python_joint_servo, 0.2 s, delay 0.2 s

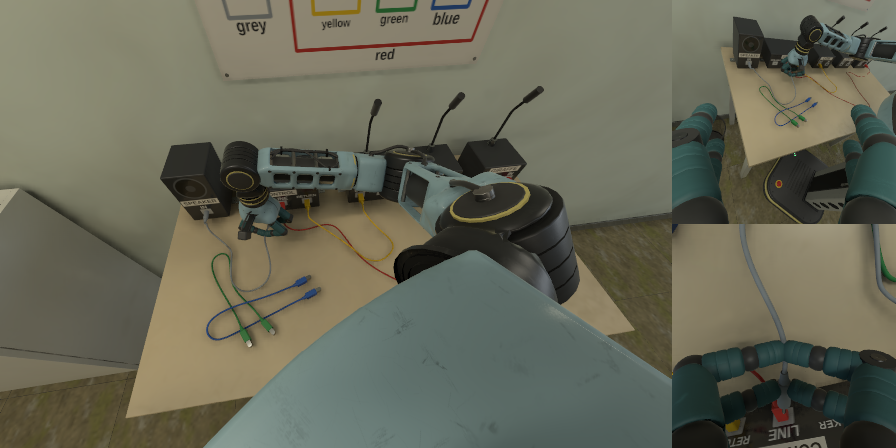R joints 47 39 -56 103 58 -100 16, 457 -167 50, 2 -1 -100, 81 59 1, 0, tips 19 -5 107, 19 5 107, -19 10 107, -19 -10 107. L joints 88 119 -70 126 -26 73 -132, 326 296 361, 31 -81 -49, -81 -50 31, 112, tips 19 66 131, 19 -66 131, -19 -66 131, -19 66 131. Torso joints 650. Base. Head -45 56. Camera 102 -49 578, 39 -40 -83, -71 -71 0
right.servo_j([0.817, 0.674, -0.984, 1.805, 1.007, -1.741, 0.277])
right.gripper.move(0.000)
right.move_thumb(0.019, -0.005, 0.107)
right.move_index(0.019, 0.005, 0.107)
right.move_middle(-0.019, 0.010, 0.107)
right.move_ring(-0.019, -0.010, 0.107)
left.servo_j([1.542, 2.076, -1.230, 2.193, -0.455, 1.277, -2.301])
left.gripper.move(0.112)
left.move_thumb(0.019, 0.066, 0.131)
left.move_index(0.019, -0.066, 0.131)
left.move_middle(-0.019, -0.066, 0.131)
left.move_ring(-0.019, 0.066, 0.131)
torso.move(0.650)
base.move(0.000, 0.000, 0.000)
head.move(-0.786, 0.978)

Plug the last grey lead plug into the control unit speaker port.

right.servo_j([0.894, 0.558, -1.060, 1.548, 0.991, -1.642, -0.110])
right.move_thumb(0.019, 0.007, 0.096)
right.move_index(0.019, -0.011, 0.090)
right.move_middle(-0.019, -0.008, 0.091)
right.move_ring(-0.019, 0.007, 0.091)
left.servo_j([1.543, 2.077, -1.230, 2.193, -0.453, 1.278, -2.302])
